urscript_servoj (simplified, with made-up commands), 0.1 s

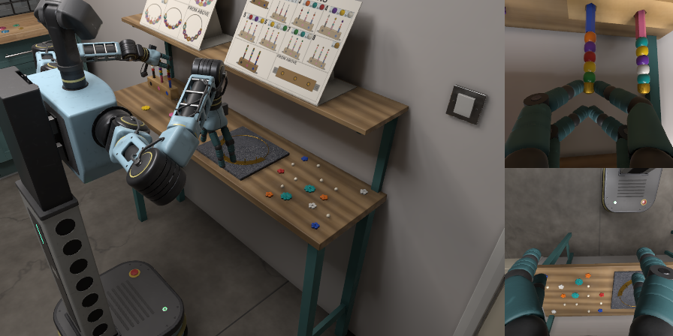R joints 64 111 -29 136 125 -108 -54, 250 -350 1072, 0 0 -100, 0 100 0, 112, tips 19 -66 131, 19 66 131, -19 66 131, -19 -66 131. L joints 71 82 -77 98 -135 33 138, 624 475 971, 86 12 -49, -14 99 0, 8, tips 18 12 130, 19 -12 130, -19 -6 129, -19 5 129. Torso joints 636. Base. Camera -314 -1143 1706, 54 61 -58, 75 -66 1
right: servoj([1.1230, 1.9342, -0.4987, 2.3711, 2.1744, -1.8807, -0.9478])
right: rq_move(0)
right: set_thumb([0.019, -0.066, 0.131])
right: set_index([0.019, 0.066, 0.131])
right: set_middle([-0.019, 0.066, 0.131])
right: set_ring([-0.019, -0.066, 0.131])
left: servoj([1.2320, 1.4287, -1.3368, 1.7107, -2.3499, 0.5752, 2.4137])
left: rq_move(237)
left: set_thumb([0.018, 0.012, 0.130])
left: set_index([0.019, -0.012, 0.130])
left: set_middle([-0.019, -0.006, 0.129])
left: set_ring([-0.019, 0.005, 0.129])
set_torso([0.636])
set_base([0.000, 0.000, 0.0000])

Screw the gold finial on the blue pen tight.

right: servoj([1.1204, 1.9303, -0.4948, 2.3702, 2.1737, -1.8832, -0.9446])
left: servoj([1.2397, 1.4492, -1.3456, 1.5434, -1.4725, 0.3956, 1.4176])
left: rq_move(255)
left: set_thumb([0.018, 0.004, 0.127])
left: set_index([0.019, -0.001, 0.125])
left: set_middle([-0.019, 0.001, 0.125])
left: set_ring([-0.019, -0.002, 0.125])
set_base([0.000, 0.000, 0.0002])
